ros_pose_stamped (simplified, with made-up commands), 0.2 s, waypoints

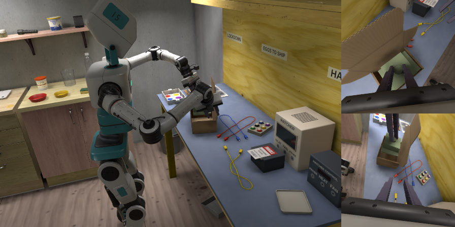R 551 -192 201, 29 58 -76, 96 -14 26, 40. L 541 69 172, 35 -27 -90, -61 -79 0, 32. Base. Camera 243 -1508 859, 6 90 -43, 99 -11 -9
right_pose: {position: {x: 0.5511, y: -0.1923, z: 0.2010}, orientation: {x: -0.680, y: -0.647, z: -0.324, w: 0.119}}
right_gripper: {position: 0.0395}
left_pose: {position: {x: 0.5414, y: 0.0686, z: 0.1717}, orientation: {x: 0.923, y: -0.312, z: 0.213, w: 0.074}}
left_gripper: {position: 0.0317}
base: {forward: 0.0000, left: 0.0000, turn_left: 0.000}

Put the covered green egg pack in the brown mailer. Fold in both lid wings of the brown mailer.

right_pose: {position: {x: 0.5510, y: -0.1925, z: 0.2011}, orientation: {x: -0.680, y: -0.647, z: -0.324, w: 0.119}}
left_pose: {position: {x: 0.5514, y: 0.0769, z: 0.1663}, orientation: {x: 0.923, y: -0.312, z: 0.215, w: 0.073}}
left_gripper: {position: 0.0257}
